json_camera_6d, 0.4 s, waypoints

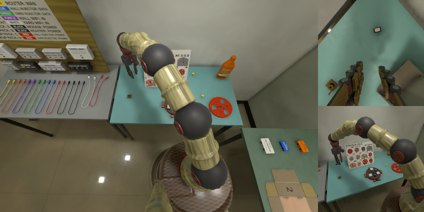R -193 -245 985, 1 46 89, 70 -64 32, 34. Base. Camera 859, 0 -45 -89
{"arm": {"position": [-0.193, -0.245, 0.985], "rotation": [-0.715, -0.617, 0.329, 0.699, -0.639, 0.319], "gripper": 0.034}, "base": [0.000, 0.000, 0.000]}

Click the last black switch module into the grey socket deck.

{"arm": {"position": [-0.242, -0.297, 1.047], "rotation": [-0.838, -0.484, 0.251, 0.545, -0.749, 0.377], "gripper": 0.034}, "base": [0.000, 0.000, 0.000]}
